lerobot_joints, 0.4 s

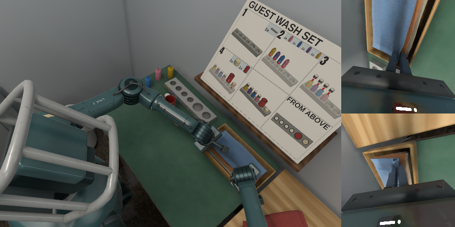R joints 99 47 -113 98 -110 56 -30, 571 -237 57, 45 0 -89, -89 0 -45, 6. L joints 89 4 -100 75 65 -72 -13, 571 -41 61, 46 0 -89, -89 1 -46, 10. Torso joints 281. Base. Camera 112 -287 939, 38 44 -81, 79 -61 4
{"right_j1.pos": 98.6, "right_j2.pos": 46.6, "right_j3.pos": -113.4, "right_j4.pos": 97.6, "right_j5.pos": -110.4, "right_j6.pos": 56.4, "right_j7.pos": -29.9, "right_grip.pos": 6, "left_j1.pos": 88.9, "left_j2.pos": 4.3, "left_j3.pos": -99.9, "left_j4.pos": 75.2, "left_j5.pos": 64.7, "left_j6.pos": -72.3, "left_j7.pos": -13.2, "left_grip.pos": 9, "t1.pos": 281.4, "forward.pos": 0.0, "left.pos": 0.0, "turn_left.pos": 0.0}

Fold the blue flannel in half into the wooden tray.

{"right_j1.pos": 98.8, "right_j2.pos": 46.5, "right_j3.pos": -113.3, "right_j4.pos": 97.5, "right_j5.pos": -109.6, "right_j6.pos": 56.8, "right_j7.pos": -30.4, "right_grip.pos": 15, "left_j1.pos": 88.9, "left_j2.pos": 4.1, "left_j3.pos": -99.6, "left_j4.pos": 74.9, "left_j5.pos": 65.3, "left_j6.pos": -72.7, "left_j7.pos": -13.6, "left_grip.pos": 15, "t1.pos": 281.4, "forward.pos": 0.0, "left.pos": 0.1, "turn_left.pos": 0.0}
